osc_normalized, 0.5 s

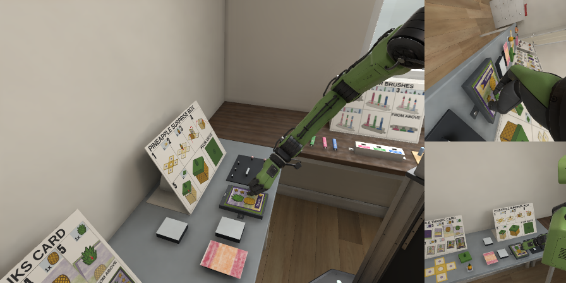R 287 -442 43, 43 -48 -76, 73 68 -2, 9, tips 16 30 124, 15 64 126, 6 44 67, -10 42 59. Camera 745 150 728, -38 -76 -53, -89 45 -2

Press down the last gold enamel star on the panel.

[-0.057, -0.054, -0.046, -0.053, 0.049, -0.005, 0.82, -0.005, -0.006, 0.000, 0.000, 0.000, 0.000, 0.000, -0.001, 0.031, 0.000, -0.010, 0.026]
